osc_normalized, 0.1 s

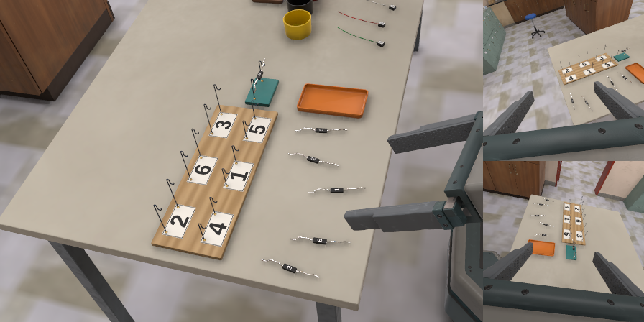R 653 -132 1100, 15 74 -65, 99 -12 9, 128. L 450 498 1133, 81 -16 -56, -26 -96 -9, 128. Camera 416 936 1697, 29 -59 -75, -95 -26 -16

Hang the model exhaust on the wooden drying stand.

[0.000, 0.000, 0.000, 0.000, 0.000, 0.000, -1.00, 0.027, -0.025, -0.008, 0.000, 0.000, 0.000, -1.00]
